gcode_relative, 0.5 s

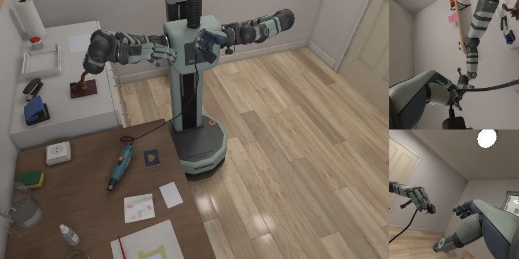R 492 -246 513, -1 77 -64, 52 55 65, 74, tips 13 -4 104, 18 82 105, 3 83 105, -11 83 102. L 452 -128 495, 45 -82 -36, 60 58 -55, 0, tips 12 -45 100, 18 -38 104, 4 -31 99, -10 -38 103. Camera 1254 -400 1025, -64 21 -74, 32 95 0

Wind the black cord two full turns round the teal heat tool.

T1 G91 G1 X-11.3 Y-60.0 Z-47.5 A-1.2 B33.9 C-15.8 S73.9
T2 G91 G1 X5.1 Y14.0 Z-8.0
